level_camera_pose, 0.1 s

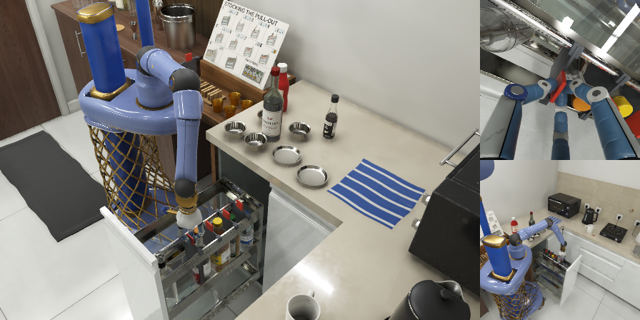R -168 1188 976, 0 100 0, 72 0 69, 3, tips 0 -13 146, 6 5 146, -6 5 146. Base. Camera 1480, 0 65 76, 100 -1 0
R458797494500600500572500569003t500500500i500500500m500500500 B500500500

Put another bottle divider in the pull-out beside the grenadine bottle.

R458798494500600501572499569005i501500500m499500500
